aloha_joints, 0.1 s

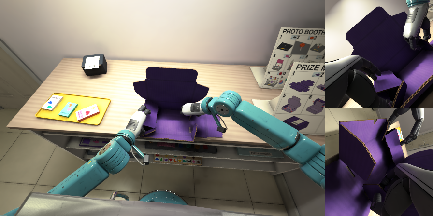R joints 47 35 -60 100 51 -51 -44, 513 -95 28, 44 -8 -89, 6 100 -6, 0, tips 17 36 107, 20 49 108, 6 45 61. L joints 2 26 -41 128 -31 -53 51, 430 100 65, 50 -11 -86, -85 13 -51, 66, tips 15 -6 125, 21 -87 126, 4 -86 125. Torso joints 278. Base. Head 5 54. Camera 151 6 563, 58 5 -81, 8 -100 0
[0.034, 0.454, -0.717, 2.228, -0.547, -0.925, 0.897, 0.68, 0.015, -0.006, 0.125, 0.021, -0.087, 0.126, 0.004, -0.086, 0.125, 0.826, 0.605, -1.039, 1.739, 0.890, -0.893, -0.764, 0.00, 0.017, 0.036, 0.107, 0.020, 0.049, 0.108, 0.006, 0.045, 0.061, 0.278, 0.000, 0.000, 0.000, 0.079, 0.948]

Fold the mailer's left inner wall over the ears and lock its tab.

[-0.090, 0.368, -0.668, 2.213, -0.800, -0.840, 1.050, 0.70, 0.016, -0.004, 0.124, 0.021, -0.087, 0.126, 0.004, -0.086, 0.124, 0.818, 0.597, -1.050, 1.714, 0.892, -0.881, -0.781, 0.00, 0.021, 0.060, 0.092, 0.023, 0.031, 0.092, 0.007, 0.045, 0.063, 0.278, 0.000, 0.000, 0.000, 0.078, 0.949]
